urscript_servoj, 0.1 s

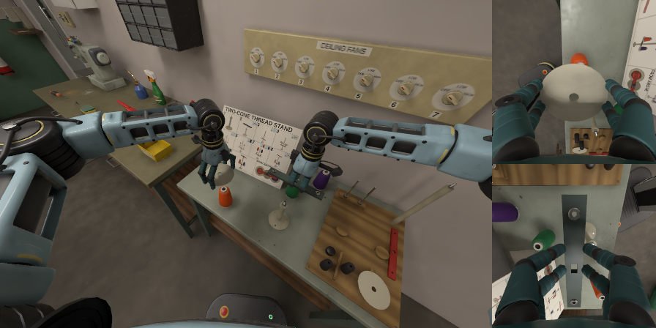R joints 103 39 -109 100 -82 78 89, 478 -148 222, -1 0 -100, -86 51 1, 22, tips 19 -19 130, 19 20 130, -19 19 131, -19 -19 130. L joints 96 36 -98 97 -86 85 30, 487 128 236, 0 0 -100, 86 -50 0, 86, tips 19 51 132, 19 -51 132, -19 -52 132, -19 51 132. Torso joints 704. Base. Camera 134 6 676, 68 5 -74, 8 -100 0
servoj([1.7906, 0.6800, -1.9038, 1.7463, -1.4284, 1.3538, 1.5552]) # right
rq_move(204) # right
set_thumb([0.019, -0.019, 0.130]) # right
set_index([0.019, 0.020, 0.130]) # right
set_middle([-0.019, 0.019, 0.131]) # right
set_ring([-0.019, -0.019, 0.130]) # right
servoj([1.6721, 0.6323, -1.7148, 1.6846, -1.5002, 1.4760, 0.5150]) # left
rq_move(60) # left
set_thumb([0.019, 0.051, 0.132]) # left
set_index([0.019, -0.051, 0.132]) # left
set_middle([-0.019, -0.052, 0.132]) # left
set_ring([-0.019, 0.051, 0.132]) # left
set_torso([0.704])
set_base([0.000, 0.000, 0.0000])

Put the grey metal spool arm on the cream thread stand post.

servoj([1.7754, 0.6804, -1.9158, 1.7891, -1.4537, 1.3283, 1.5996]) # right
rq_move(238) # right
set_thumb([0.019, -0.007, 0.126]) # right
set_index([0.019, 0.002, 0.124]) # right
set_middle([-0.019, 0.000, 0.123]) # right
set_ring([-0.019, -0.001, 0.123]) # right
rq_move(94) # left
set_thumb([0.018, 0.037, 0.132]) # left
set_index([0.020, -0.030, 0.132]) # left
set_middle([-0.018, -0.027, 0.132]) # left
set_ring([-0.018, 0.028, 0.132]) # left
